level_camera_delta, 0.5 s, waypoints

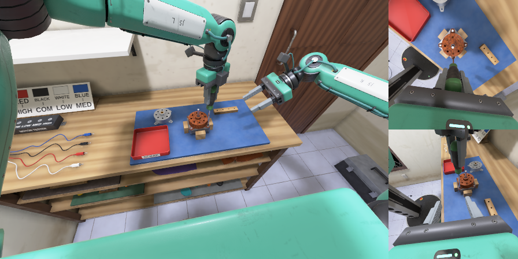R 209 347 419, -80 58 -14, -18 -1 98, 60. L 60 330 425, 0 100 0, 73 0 69, 29. Base. Head -10 50. Camera 549, 0 77 64, 100 0 0

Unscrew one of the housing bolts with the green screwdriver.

R500500501 L500484501501461501471 B500500500
